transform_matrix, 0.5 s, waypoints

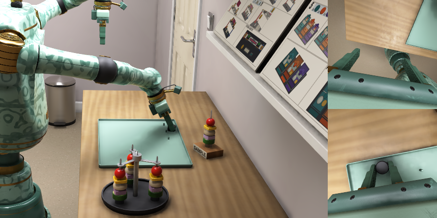R 613 78 22, 45 1 -89, 2 -100 0, 31. L 348 342 302, 0 0 -100, 0 -100 0, 110. Base. Camera 312 -1795 771, 13 93 -34, 99 -12 5
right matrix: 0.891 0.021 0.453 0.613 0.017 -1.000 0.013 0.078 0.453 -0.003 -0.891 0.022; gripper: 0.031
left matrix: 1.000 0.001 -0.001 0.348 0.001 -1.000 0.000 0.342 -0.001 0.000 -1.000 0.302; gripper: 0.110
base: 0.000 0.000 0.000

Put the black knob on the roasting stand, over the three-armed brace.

right matrix: 0.891 0.021 0.453 0.609 0.017 -1.000 0.013 0.065 0.454 -0.004 -0.891 0.041; gripper: 0.000
